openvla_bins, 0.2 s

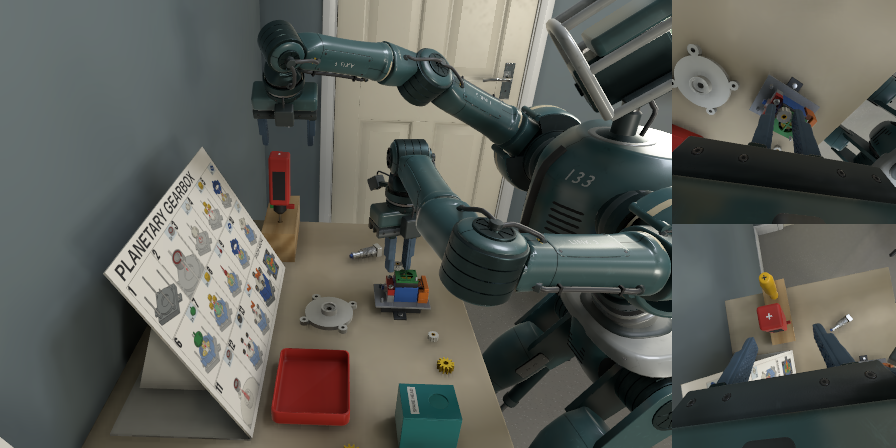R -91 -164 943, -3 53 85, 100 1 3, 74. L 116 73 924, -3 88 47, 95 -12 30, 23. Base. Camera 576, 3 -88 -47

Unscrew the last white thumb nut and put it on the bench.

128 128 128 128 128 128 172 128 128 128 129 108 118 53 128 128 128
